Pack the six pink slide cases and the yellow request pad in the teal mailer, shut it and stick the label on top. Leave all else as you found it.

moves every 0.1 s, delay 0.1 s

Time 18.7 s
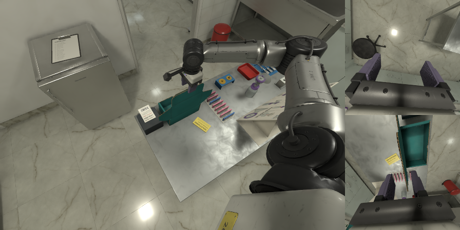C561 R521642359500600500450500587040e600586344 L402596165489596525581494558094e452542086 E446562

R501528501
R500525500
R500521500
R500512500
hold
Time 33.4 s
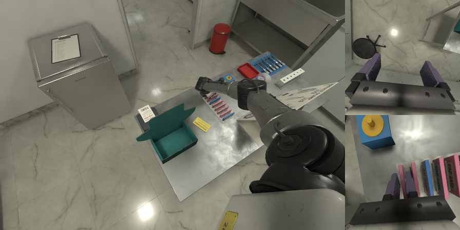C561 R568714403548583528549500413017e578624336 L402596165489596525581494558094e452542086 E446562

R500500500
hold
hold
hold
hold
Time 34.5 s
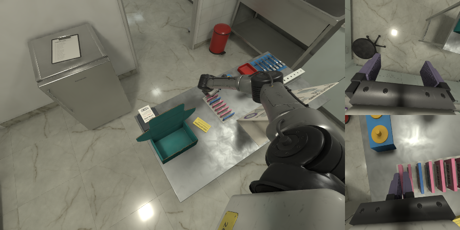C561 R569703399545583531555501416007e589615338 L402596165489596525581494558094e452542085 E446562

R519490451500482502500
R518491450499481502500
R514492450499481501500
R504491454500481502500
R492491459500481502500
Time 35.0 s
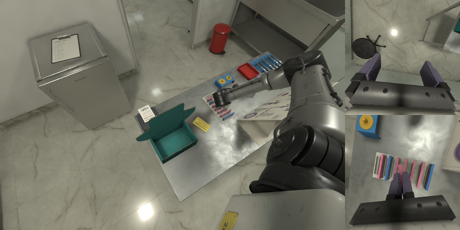C561 R577697373530584545580503440007e609594337 L402596165489596525581494558094e452542086 E446562

R479491465500481501500
R467491469500481501500
R461491472500481502500
R459491473500481502500
R458491473501481502500
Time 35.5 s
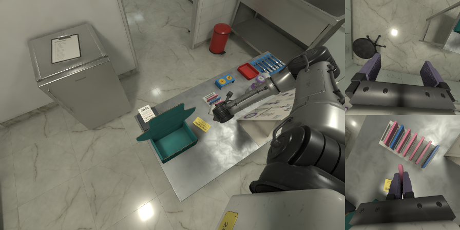C561 R565693357512585552595506468007e612591337 L402596165489596525581494558094e452542086 E446562

R457491472501481502500
R456492471500481502500
R454494471500482502500
R451497471500483502500e484528498
R450500471500485502500
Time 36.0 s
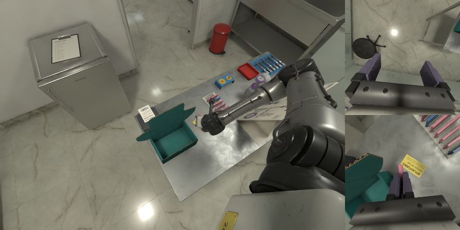C561 R538688340489584553599510506007e608601336 L402596165489596525581494558094e452542086 E446562

R450502473501486502500
R451504473501487501500
R451504473500487501500
R451503473500488501500e468531493
R451503473500488501500e465529493
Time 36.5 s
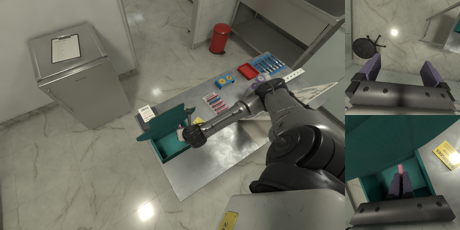C561 R511689325473583548594512531007e595620332 L402596165489596525581494558094e452542086 E446562

R452504474500488501500e466526492
R462503479500490502500e472520493
R474502485500493501500
R487501493
R495500498500499500500
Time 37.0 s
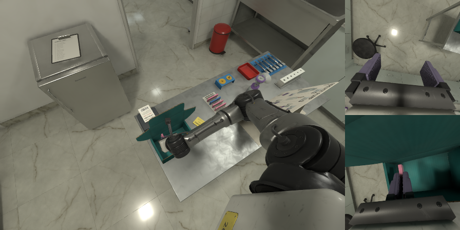C561 R491691314464583543587513547007e579632329 L402596165489596525581494558094e452542086 E446562

hold
hold
hold
R500514502500499500500
R500528503
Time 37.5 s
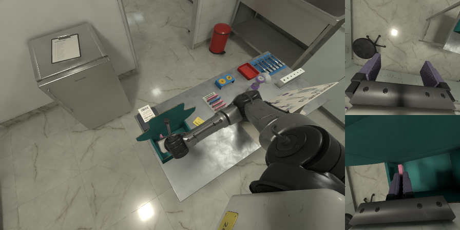C561 R490691314464583543587513548007e578632328 L402596165489596525581494558094e452542086 E446562

R500534503500499500500
R499535503e496508492
R499533503e494508492
R500528502e495508492
R501518500
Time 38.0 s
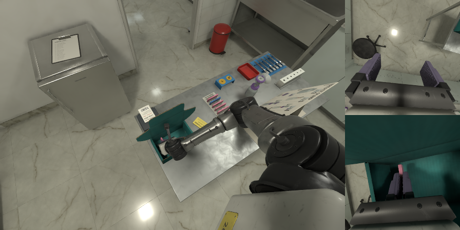C561 R490710316463583543586513549007e576637324 L402596165489596525581494558094e452542086 E446562

R500509500500500500510
R499504500500500500506
hold
hold
hold
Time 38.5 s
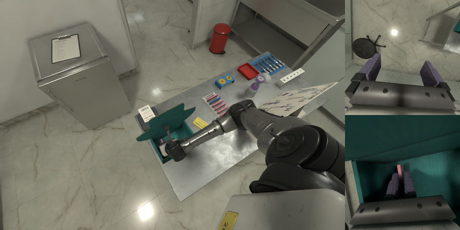C561 R490714316463583543586513549013e575639322 L402596165489596525581494558094e452542086 E446562

hold
hold
hold
R501484500
R501468499500500500503
R502458499
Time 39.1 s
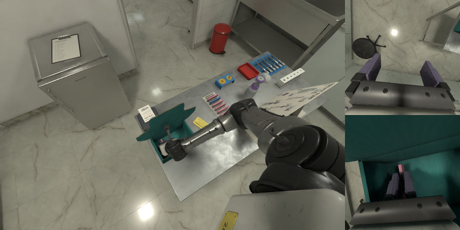C561 R490709315463583543586513549013e576638323 L402596165489596525581494558094e452542086 E446562

R506456501500501500500e509482516
R522467510500505500500
R538482521500510499500
R548493525499512499500
R548496527500512499500
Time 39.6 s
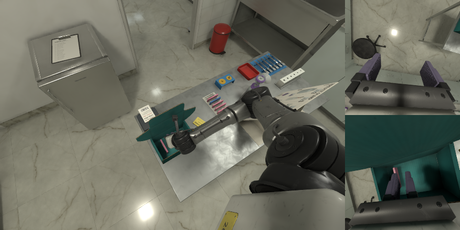C561 R502692321468583546591513540016e585628330 L402596165489596525581494558094e452542086 E446562

R549497528500513499500e530468510
R549497528500513499500
R549497528500513498500
R548498527499513498500
R548500528499515499500
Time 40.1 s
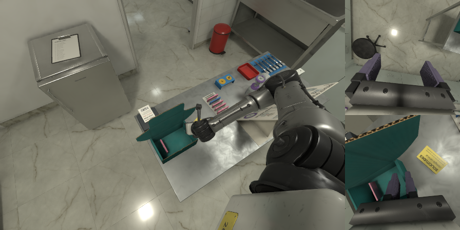C561 R528691335482584551598511517016e602611334 L402596165489596525581494558094e452542086 E446562

R548502529500516499500
R546505529500517498500
R543507529500518498500
R541508528499519498500
R541509528499519498500
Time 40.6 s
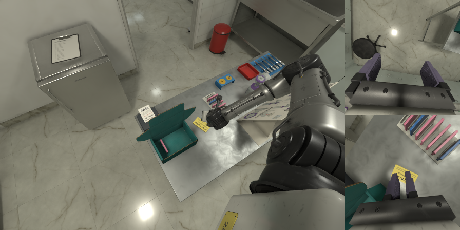C561 R553693351500585553599508486016e610597336 L402596165489596525581494558094e452542086 E446562

R540509527499519498500
R540509527500519498500
R536509527500519498500
R530508529499519498500
R519505531499519498500
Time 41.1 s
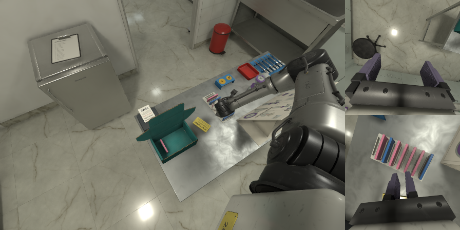C561 R573698365520585549589505455016e612593336 L402596165489596525581494558094e452542086 E446562

R508503533500519498500e490511503
R497503535500519498500
R490501538500518498500
R487501537499518499500
R487501536499518499500
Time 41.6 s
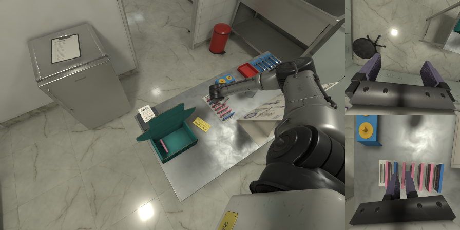C561 R575700385540584536565502424016e606600337 L402596165489596525581494558094e452542086 E446562

R489500528500515498500
R492500519500510499500
R496500510500505499500
R499500504
R500500501
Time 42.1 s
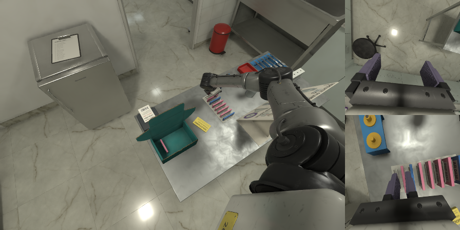C561 R571700396548584526548500412016e594611338 L402596165489596525581494558094e452542086 E446562

hold
hold
R500511500
R500522500
R499526498
R499523499
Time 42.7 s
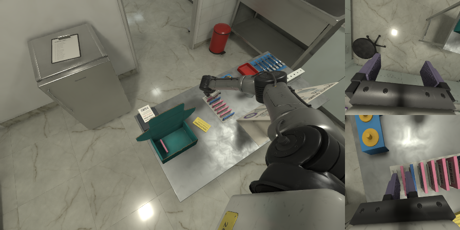C561 R571706397548584526549500413016e592614337 L402596165489596525581494558094e452542086 E446562

R500518501
R500512500
R500505500
hold
hold
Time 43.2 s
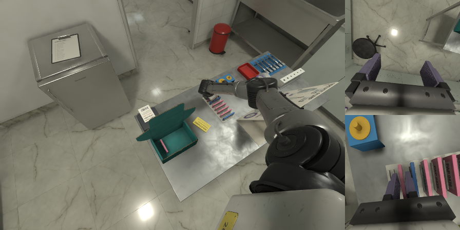C561 R571713397548584527549500413016e587621335 L402596165489596525581494558094e452542086 E446562

R500500500500500500484
hold
R500501500
hold
hold
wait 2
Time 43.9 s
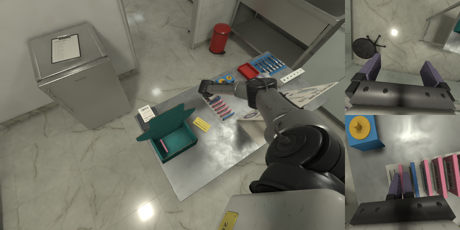C561 R571713397548584527549500413007e586621335 L402596165489596525581494558094e452542086 E446562

hold
R500485500
R501471498500499500500
R506470488500494500500e530468507
R510477476500488500500
R513485466500484500500
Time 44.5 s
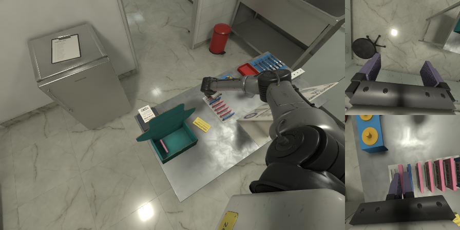C561 R572703393546584530554500416007e594613337 L402596165489596525581494558094e452542085 E446562

R513489463499482500500
R512491462499481500500
R509491463499482500500
R501492464500482500500
R490492467500481501500
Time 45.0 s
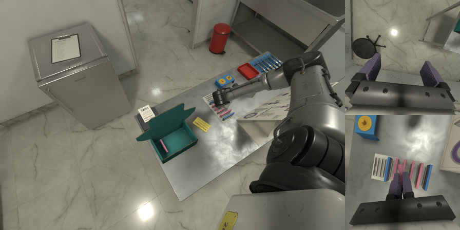C561 R578697374534584543579500439007e609595337 L402596165489596525581494558094e452542086 E446562

R478492469500481500500
R470491472500481500500
R464491473500481500500
R461491473500481500500
R460491473500482500500
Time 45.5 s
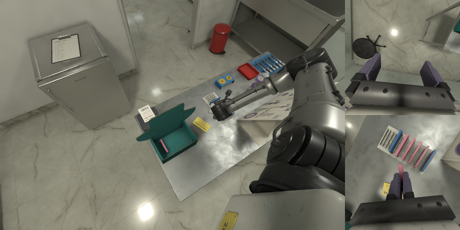C561 R563692358516584552596500471007e611592337 L402596165489596525581494558094e452542086 E446562

R460491473500482500500
R459492473500481500500
R457494472500481500500e488521499
R455497472500482500500e484525499
R453498472500484500500
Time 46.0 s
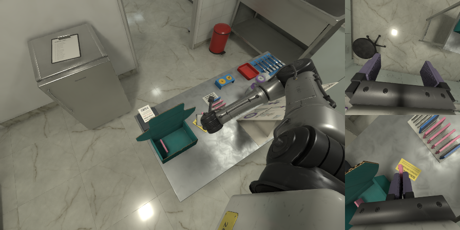C561 R541688343497584555600500505007e607601336 L402596165489596525581494558094e452542086 E446562

R452501472499485500500
R452503472499486500500
R452504474500486501500
R452504473500487501500
R453504473500487500500e466528493
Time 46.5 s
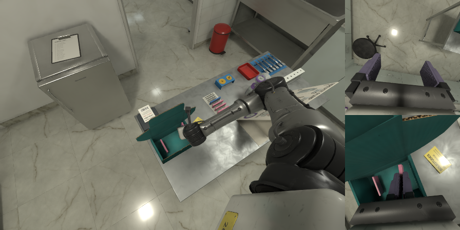C561 R515689328482584551595500532007e595619333 L402596165489596525581494558094e452542086 E446562

R455504474500487500500e465524494
R463503480500489500500
R475503485500493500500
R487501493500496501500
hold
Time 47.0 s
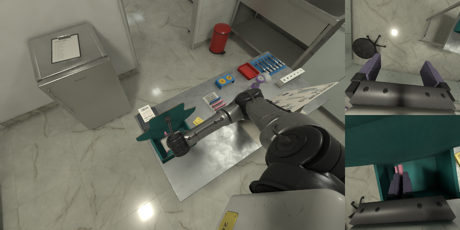C561 R495691317473584548587500549007e579631330 L402596165489596525581494558094e452542086 E446562

R500500500
hold
hold
R500514501
R499528503
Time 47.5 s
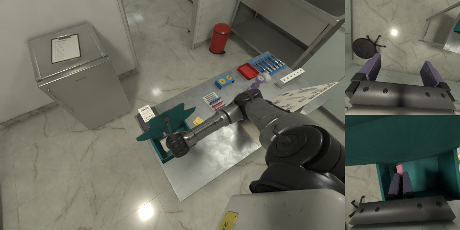C561 R495691317472584547587501550007e579631329 L402596165489596525581494558094e452542086 E446562

R499535502
R499535502e493510491
R499533502
R499527502
R500518500
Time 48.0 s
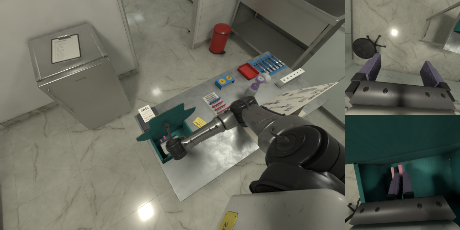C561 R494710318472584547587500550007e576637325 L402596165489596525581494558094e452542086 E446562

R500510500500500499510
R500504500500500499506
hold
hold
hold
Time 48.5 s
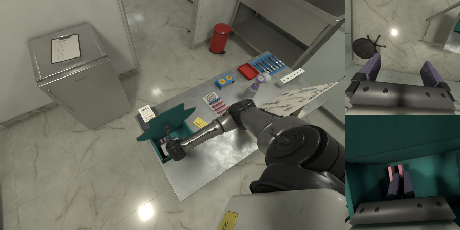C561 R494713318473584547587500550013e575639323 L402596165489596525581494558094e452542086 E446562

hold
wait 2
R500485499
R501469498500500500503
R502459499e507485514
R506457501500501500500e508482516
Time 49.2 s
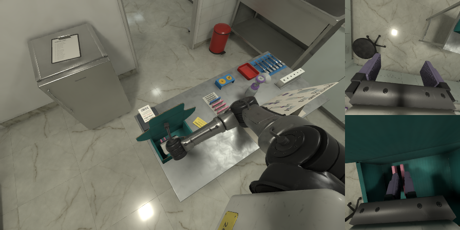C561 R495705317473584547587500550013e577637324 L402596165489596525581494558094e452542086 E446562

R520467510500506500500
R535481519500510500500
R546492525500513500500
R548495527500514500500
R547496527500513500500e530469509
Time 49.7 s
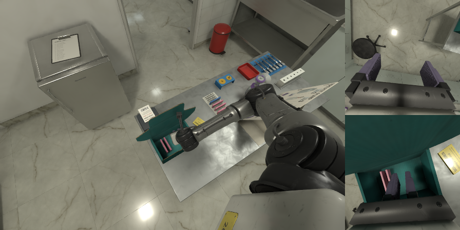C561 R511692326481584551593500536016e588626331 L402596165489596525581494558094e452542086 E446562

R547497526500513500500e527467509
R548497527500514500500e526467508
R548498527500515500500
R547500528500516500500
R546503528500517500500
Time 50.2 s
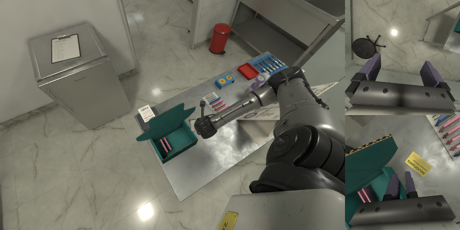C561 R536690340494584554600501510016e603608335 L402596165489596525581494558094e452542086 E446562

R544506528500517500500
R542508527499518500500
R540508527499519500500
R539509527500519500500
R539509526500518500500
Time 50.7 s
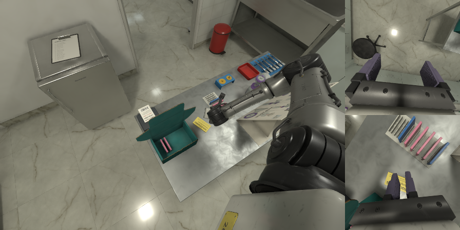C561 R559694355512585552597501476016e610596336 L402596165489596525581494558094e452542086 E446562

R538509526500518500500
R534508526500519499500
R529507524499519499500
R520505523499518500500
R512503523500518500500
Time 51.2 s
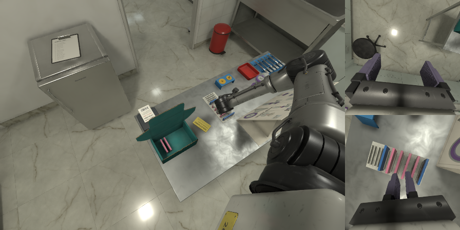C561 R578698369530585544583500444016e611593336 L402596165489596525581494558094e452542086 E446562

R503503522500518500500
R498502521500518500500e489512502
R496501521500518500500
R496500520500518500500
R497501515500514500500
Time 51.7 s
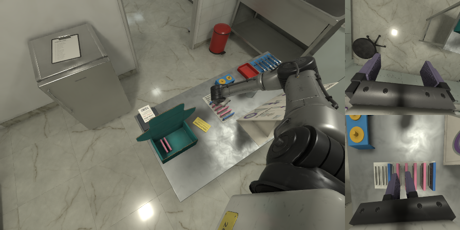C561 R579700381542585532559500419016e607600337 L402596165489596525581494558094e452542086 E446562

R497500511500510500500
R499500506
R499500502500502500500
hold
hold
